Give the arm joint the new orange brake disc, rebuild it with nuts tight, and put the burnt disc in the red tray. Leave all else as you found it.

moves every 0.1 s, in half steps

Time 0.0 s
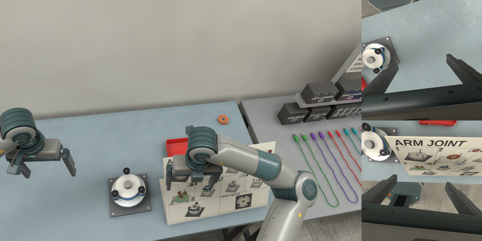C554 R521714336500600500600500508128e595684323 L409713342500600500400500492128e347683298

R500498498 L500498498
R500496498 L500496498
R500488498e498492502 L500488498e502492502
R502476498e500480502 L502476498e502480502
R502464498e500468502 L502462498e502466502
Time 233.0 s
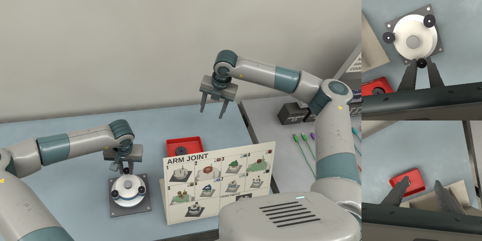C554 R546719417500600500594500466069e624651383 L464749363500600500401500513025e396660316

L501498496500606500500
L501496496500558500514
L501496496500484500512
L500496498500422500500
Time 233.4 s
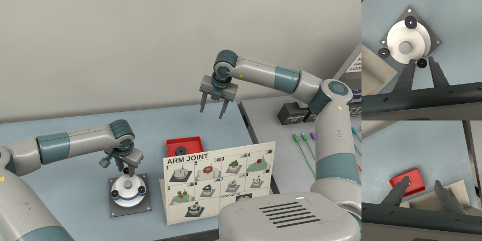C554 R546719417500600500594500466069e624651383 L464749363500600500407500537037e397658317

L500498498500378500500
L500500498500362500500
L500500498500356500500e499520496
L498500498500356500500
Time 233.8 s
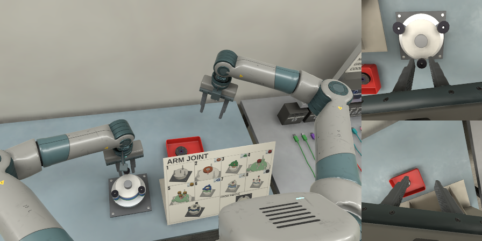C554 R546719417500600500594500466069e624651383 L464749363500600500405500469037e396662316

L500498498500356500500
L500498498500356500500
L500498498502356500500e501520496
L500500498502356500500
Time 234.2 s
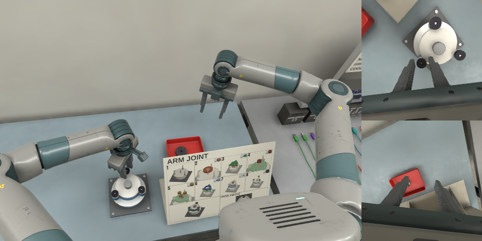C554 R546719417500600500594500466069e624651383 L464749363500600500471500404037e396665315

L500498498500356500500
L500498498500356500500e502518498
L500498498500356500500
L500498498500356500500
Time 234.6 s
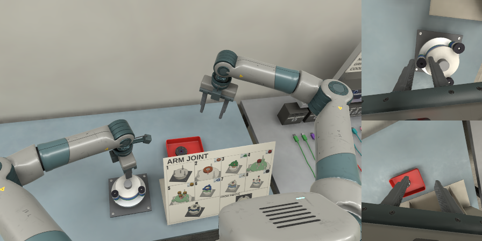C554 R546719417500600500594500466069e624651383 L464749363500600500553500416037e396668314

L500498498500356500500
L500498498500356500500
L500500498500356500500e503522496
L500500498500356500500
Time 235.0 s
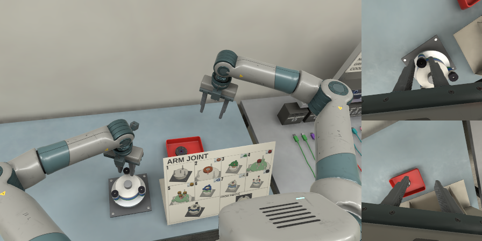C554 R546719417500600500594500466069e624651383 L464749363500600500599500485037e396672313

L500498498502356502500
L500498498500356502500
L500498498500356500500
L500498498500356500500e505526495
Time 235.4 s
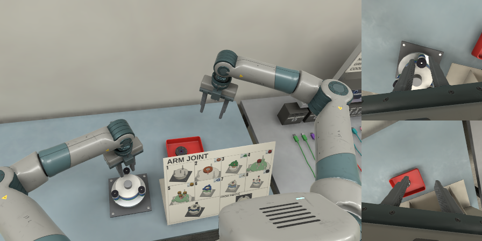C554 R546719417500600500594500466069e624651383 L464749363500600500583500556037e397677312

L498498498500356500500
L500498498500356500500
L501500496500356502500
L500500498500386502500e506520499
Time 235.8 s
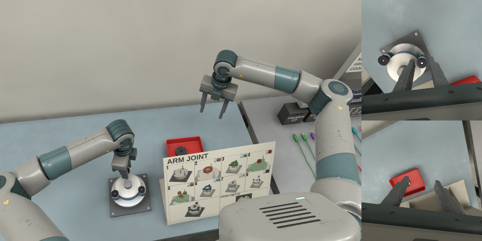C554 R546719417500600500594500466069e624651383 L464749363500600500512500599037e397682310

L500498498500432500500
L500498498500472500500
hold
hold
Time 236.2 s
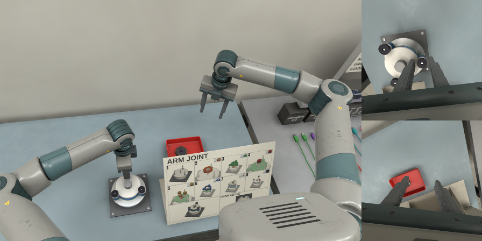C554 R546719417500600500594500466069e624651383 L464749363500600500481500598037e397683310

hold
L500498498500548500463
L500498498500596500500
L500498500502630500500
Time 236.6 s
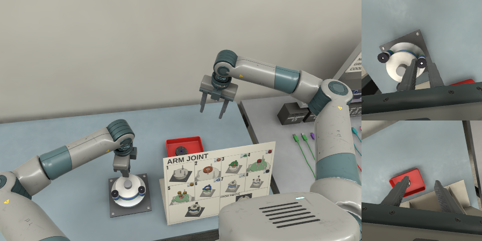C554 R546719417500600500594500466069e624651383 L464749363500600500504500600025e397682311

L500498498500640500500e496470510
L500498498500644500500
L500498498500644500500
L500498498500644500500
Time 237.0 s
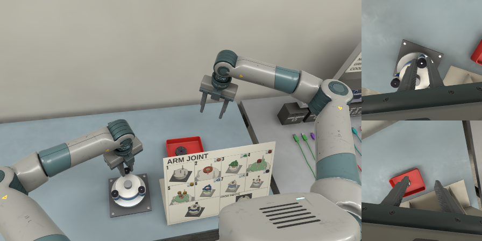C554 R546719417500600500594500466069e624651383 L464749363500600500584500555025e397677312

L500498498500644500500
L500498498500644500500e499474508
L501498496500644500500
L501498496500644500500
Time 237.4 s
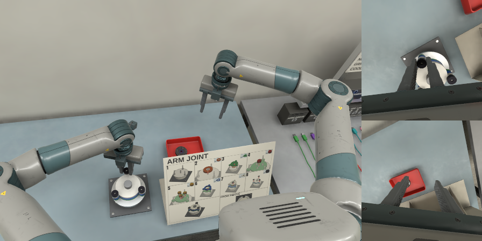C554 R546719417500600500594500466069e624651383 L464749363500600500596500473025e396673313

L500498498500644500500
L500498498500644500500
L500498498500644500500e501474508
L500498498500644500500
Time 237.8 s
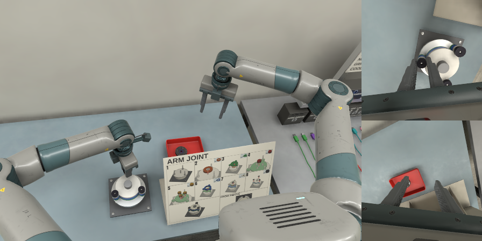C554 R546719417500600500594500466069e624651383 L464749363500600500543500410025e396669314

L500498498500644500500
L500498498500644500500
L500498498500646500500
L500498498500646500500e503478509
